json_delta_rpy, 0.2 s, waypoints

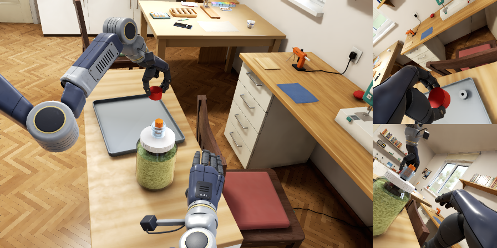R 600 -106 1024, 35 64 -68, 32 60 73, 96, tips 15 -12 123, 21 106 124, 4 106 125, -13 107 122, -28 104 102. L 595 230 1074, 1 1 -100, -96 -29 -1, 35, tips 15 -21 124, 24 -71 125, 6 -71 125, -10 -42 57, -22 -41 51. Base. Camera 326 -532 1581, 36 70 -62, 92 -37 12

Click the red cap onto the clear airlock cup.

{"right": {"position": {"x": -0.2, "y": -0.1, "z": -0.1}}, "left": {"position": {"x": -11.3, "y": -40.8, "z": 34.5}, "rotation": {"roll": -0.5, "pitch": 0.5, "yaw": -8.0}, "grip": 0.21, "thumb": {"thumb_x": 2.7, "thumb_y": -28.4, "thumb_z": -8.2}, "index": {"index_x": -1.8, "index_y": 14.4, "index_z": -3.4}, "middle": {"middle_x": -0.3, "middle_y": 13.3, "middle_z": -4.4}, "ring": {"ring_x": -0.2, "ring_y": -0.2, "ring_z": 0.0}, "little": {"little_x": 0.4, "little_y": 0.0, "little_z": -0.3}}}
